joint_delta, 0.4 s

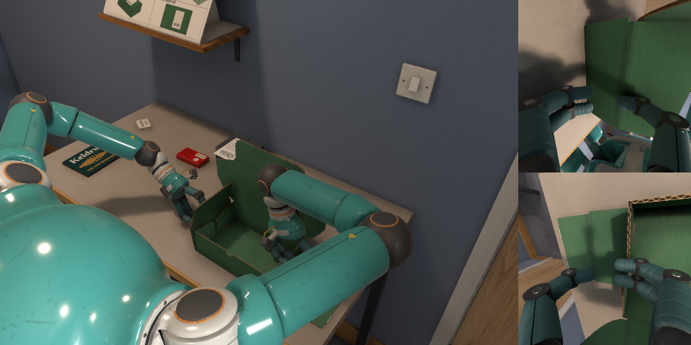R joints 107 48 -85 104 84 -96 -11, 471 -141 65, 1 -32 -95, 0 95 -32, 24, tips 0 -21 129, 12 20 131, -12 20 131. L joints 87 81 -91 103 -17 39 -104, 459 148 58, -1 -86 -52, -1 -52 86, 30, tips 0 24 129, 12 -23 131, -12 -23 130. Torso joints 406. Base. Camera -147 -479 871, 64 47 -61, 60 -80 2

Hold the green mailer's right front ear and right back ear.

R497496495495497500500504t500500500i500503501m500506503 L677467369569337410730504t500502500i500498500m500498500 B500500500
